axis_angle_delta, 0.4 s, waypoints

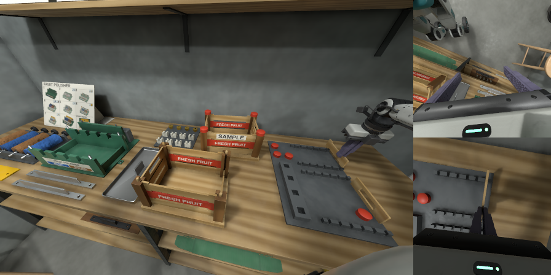R 379 -783 76, 16 -10 -98, -53 -85 0, 5. L 381 381 297, 0 0 -100, 0 100 0, 128. Base. Camera 152 -29 527, 75 -27 -60, -34 -94 0

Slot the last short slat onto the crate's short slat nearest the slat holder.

right position: 0.2 15.0 5.3; rotation: 0.54 0.79 -0.29 0.1; gripper: 0.0
base: 0.0 0.0 0.0
